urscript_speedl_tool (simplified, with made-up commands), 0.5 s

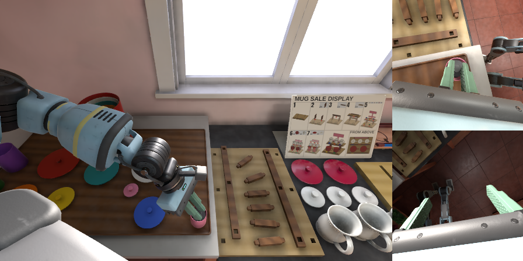R 355 238 -26, 0 100 0, 92 0 -40, 110. L 7 489 198, 50 84 -22, -41 0 -91, 14. Base. Head 24 43. Camera 554, 0 69 73, 100 0 0

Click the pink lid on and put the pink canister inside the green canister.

right: speedl(in_tool([0.000, 0.000, 0.000, 0.00, 0.00, 0.00]), a=5)
right: rq_move(0)
left: speedl(in_tool([0.002, 0.000, -0.002, 0.00, 0.00, 0.00]), a=5)
left: rq_move(188)
set_base([0.000, 0.000, 0.000])
set_head([0.00, 0.00])
